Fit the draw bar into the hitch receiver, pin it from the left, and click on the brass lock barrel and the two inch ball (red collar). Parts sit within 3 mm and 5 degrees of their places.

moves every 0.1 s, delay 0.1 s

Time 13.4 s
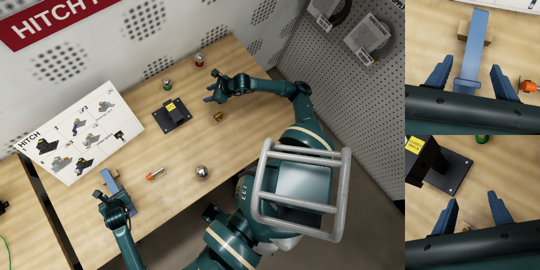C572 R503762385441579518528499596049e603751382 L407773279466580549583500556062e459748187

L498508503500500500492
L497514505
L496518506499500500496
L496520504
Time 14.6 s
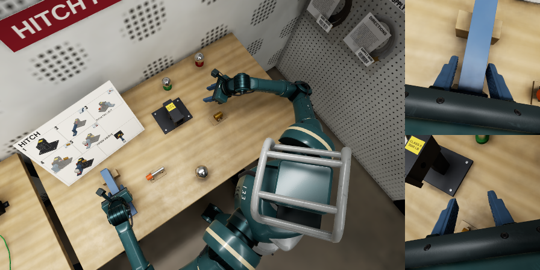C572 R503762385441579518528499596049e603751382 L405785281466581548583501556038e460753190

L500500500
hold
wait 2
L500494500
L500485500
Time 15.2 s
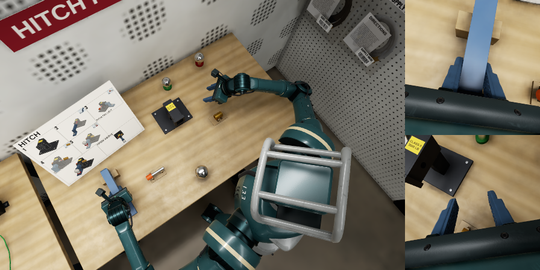C572 R503762385441579518528499596049e603751382 L405785281467581548583500556032e460753190

L500468500
L500450500
L503438502502499502500
L510435504502498502500e488488509
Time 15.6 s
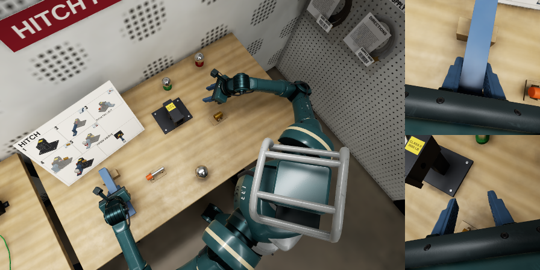C572 R503762385441579518528499596049e603751382 L405774281467582547583500556032e456748191

L523444513e488494515
L536459521502499502500e490500519
L546478527501499501500e492506522
L548486528e493509526
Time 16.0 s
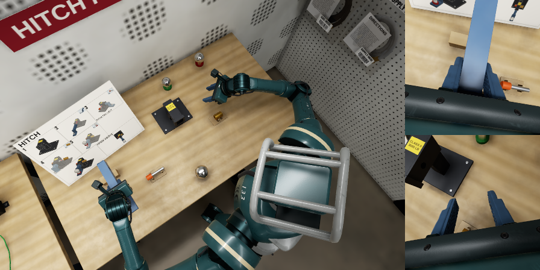C572 R503762385441579518528499596049e603751382 L416756287465581547581501559032e452748199

L550492529501499501500e493511530
L550493529501499501500
L551494529
L549494528501500500500e492500537
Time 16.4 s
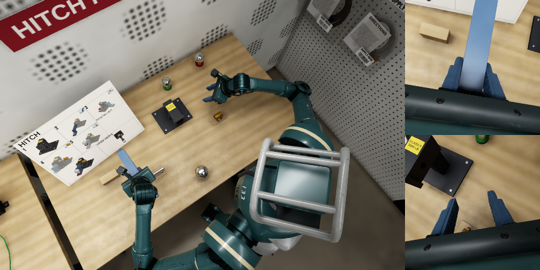C572 R503762385441579518528499596049e603751382 L436755299464581546580501561032e450753213

L550495528501499500500e488488537
L550495528e486480539
L550494528e488478544
L549494527501500501500e491474548
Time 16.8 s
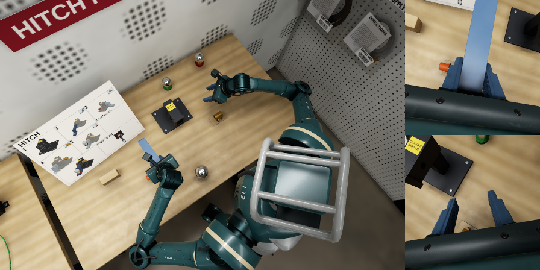C572 R503762385441579518528499596049e603751382 L454755309463581546579501562032e447749226

L550494528501499501500e494472552
L550495527500499500500e500468556
L548498528500499500500e505468555
L545503526e509468550
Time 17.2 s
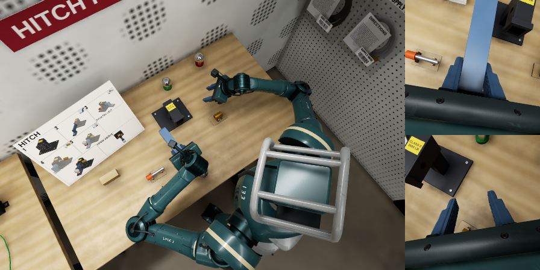C572 R503762385441579518528499596049e603751382 L477755322463581545577501563032e446735253

L536511522500499500500e510473539
L526518517e508478527
L513524511500499500500e506489515
L506526507e504500507
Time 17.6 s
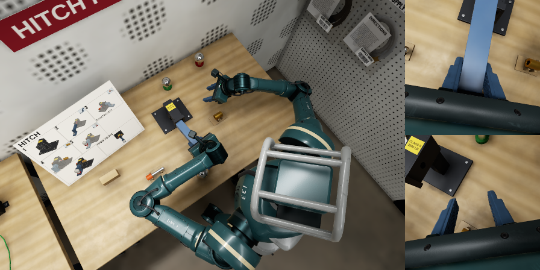C572 R503762385441579518528499596049e603751382 L491763331462581544577501564032e450727265

L502521503501499500500e502507501
L500513501e501507499
L499504500e500503499
L500498499
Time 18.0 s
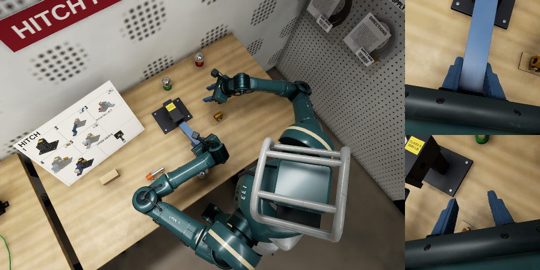C572 R503762385441579518528499596049e603751382 L492773333461581544576500565032e451730266

hold
hold
hold
hold
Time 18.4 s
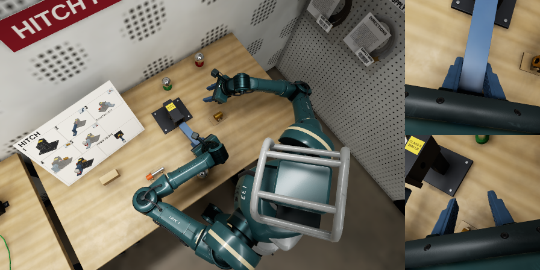C572 R503762385441579518528499596049e603751382 L491773333461581544576500565032e451730266

hold
L501494499
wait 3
L499495502
L497494506501501500500
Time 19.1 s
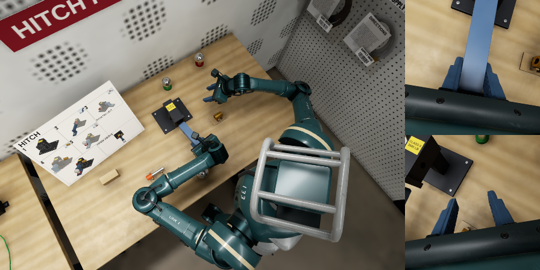C572 R503762385441579518528499596049e603751382 L491773333462581544576500565032e451730266

L496494508
L495494507501501500500
L495495505501502500500
L494494504501503500500
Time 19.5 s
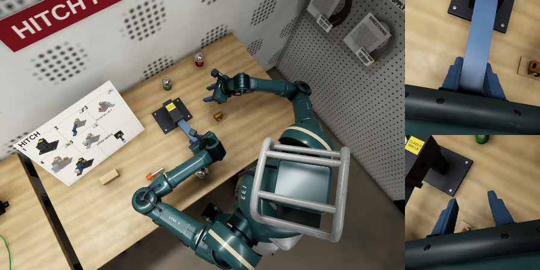C572 R503762385441579518528499596049e603751382 L489773336463581546577500563032e450730265

L494495505501503500500
L494495505500502501500
L495495504500503501500
L494495504501504500500
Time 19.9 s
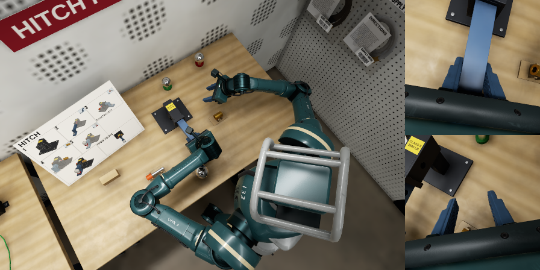C572 R503762385441579518528499596049e603751382 L486773339464581547579500561032e449729263

L494495504501504500500
L494494505501503500500
L494494507500502500500
L493495510
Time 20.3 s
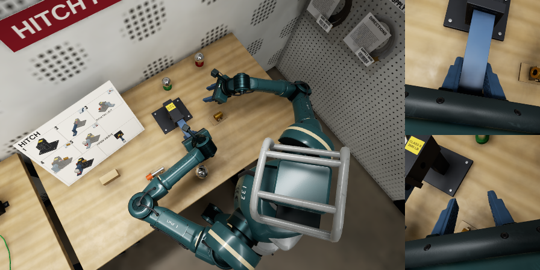C572 R503762385441579518528499596049e603751382 L483773342467581549583499556032e448729261

L490495515e501495504
L487495519e502496505
L487495520e502494506
L489495517e503496507
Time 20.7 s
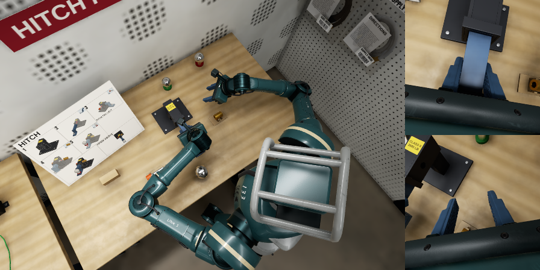C572 R503762385441579518528499596049e603751382 L478773348467581549583500556032e449728262

L493495511e502496505
L495495508e501499502
Le500497501
L500495501
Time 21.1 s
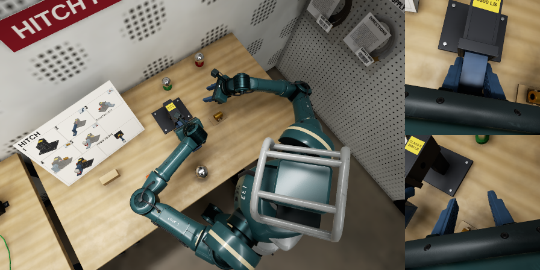C572 R503762385441579518528499596049e603751382 L475773353467581548583500556032e450727265

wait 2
L500496501
L499501502501501500522
L499502502
L500503501500500500500
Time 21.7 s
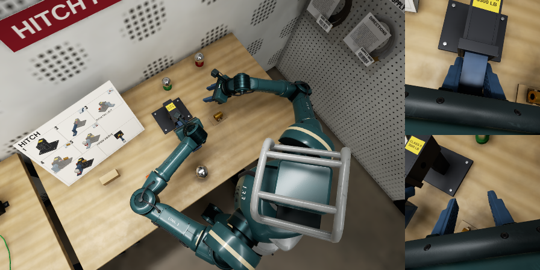C572 R503762385441579518528499596049e603751382 L475772354467580550583499556038e450727265

hold
L499504498
hold
L501500499
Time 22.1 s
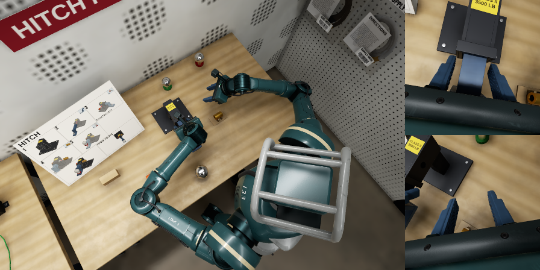C572 R503762385441579518528499596049e603751382 L475773354467581549583499556054e450727265

R501500499500498500500 L501493499
R503502497500495500500 L501485498500501500500
R507505494500490499500 L502475497500504501500
R510508491500486499500 L502469495500507502500
